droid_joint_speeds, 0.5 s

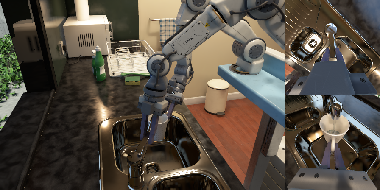R joints 3 45 137 132 48 -2, 686 -73 69, 50 52 -69, 72 -69 0, 9. L joints -13 39 92 -13 40 69, 790 105 148, 18 11 -98, 73 -68 6, 20. Torso joints 822. Camera 902 666 611, -16 -87 -47, -98 19 -2

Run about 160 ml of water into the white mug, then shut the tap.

[0.01, 0.01, 0.00, 0.00, 0.02, -0.01, 1.00, 0.00, 0.00, 0.00, 0.00, 0.00, 0.00, 1.00, 0.000]
